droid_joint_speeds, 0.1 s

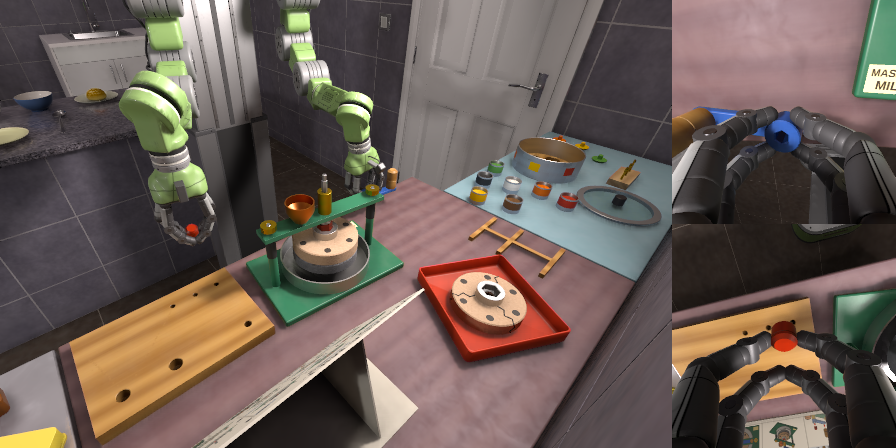R joints 22 -14 77 48 57 -144 -44, 477 -356 170, 0 0 -100, 19 98 0, 19, tips 18 -17 146, 18 18 146, -18 7 146, -18 -5 146. L joints -17 -22 75 42 126 121 -122, 471 135 72, 2 22 -98, -11 -97 -22, 10, tips 19 12 146, 18 -13 146, -18 -14 146, -18 14 146. Torso joints 817. Base. Camera 1062 -489 590, -61 52 -59, 65 76 1

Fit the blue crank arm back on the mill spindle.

[0.00, 0.00, 0.00, 0.00, 0.00, 0.00, 0.00, 0.97, 0.000, 0.000, 0.000, 0.000, 0.000, 0.000, 0.000, 0.000, 0.000, 0.000, 0.000, 0.000, -0.24, 0.42, 0.30, -0.40, -0.38, 0.59, -0.21, 1.00, 0.000, 0.000, 0.000, 0.000, 0.000, 0.000, 0.000, 0.000, 0.000, 0.000, 0.000, 0.000, 0.000, 0.000, 0.000, 0.00]
